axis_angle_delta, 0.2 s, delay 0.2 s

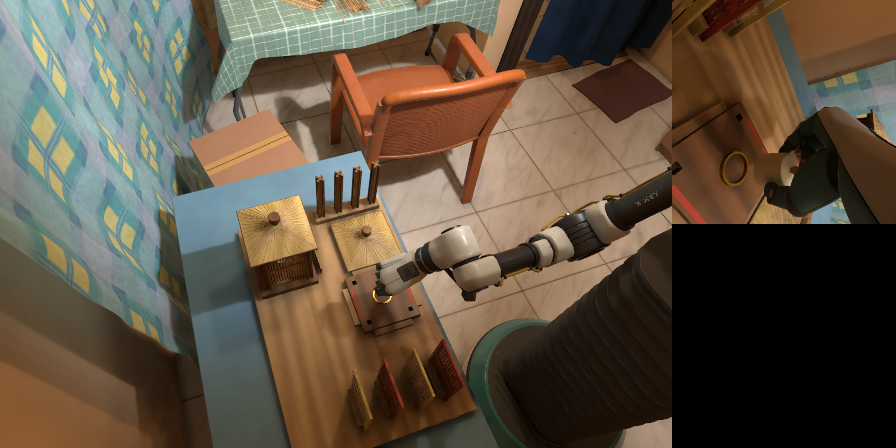R 545 -366 126, 7 -42 -91, 99 15 0, 21, tips 15 21 124, 15 69 126, 6 45 63, -10 43 56, -21 40 53. Base. Camera 844 -23 1100, -23 -47 -85, -91 42 1

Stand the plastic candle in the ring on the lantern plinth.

position: 0.0 0.0 -4.2; rotation: -0.70 -0.56 0.44 0.1; gripper: 0.5; thumb: 0.1 1.3 -0.3; index: 0.2 -1.4 -0.3; middle: 0.0 0.0 0.0; ring: 0.0 -0.1 0.0; little: 0.0 0.1 0.0
